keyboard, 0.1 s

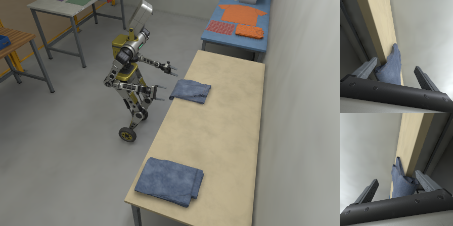R 10 1357 1560, 98 6 -17, -12 93 -36, 101. L 124 1356 1887, 89 5 -46, -13 -92 -36, 102. Base. Camera 2205, 3 72 70, 100 -4 0

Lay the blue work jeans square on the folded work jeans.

R> d1 f1 w3 i1 L> a1 f1 s3 k1
